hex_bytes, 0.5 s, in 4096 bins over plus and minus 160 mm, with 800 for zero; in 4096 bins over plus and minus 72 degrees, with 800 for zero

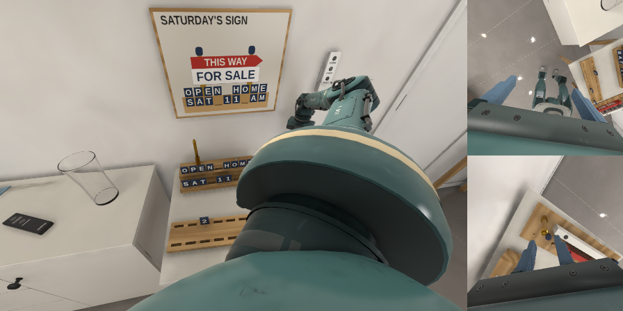R 307 464 655, 1 100 0, 84 -1 -54, 36. L -387 108 -36, 0 100 0, 53 0 85, 110. Base. Head -58 40. Camera 649, 0 64 77, 100 0 0

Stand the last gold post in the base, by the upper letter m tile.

8858039FA800800800CAD800800800800800800000800800800800800
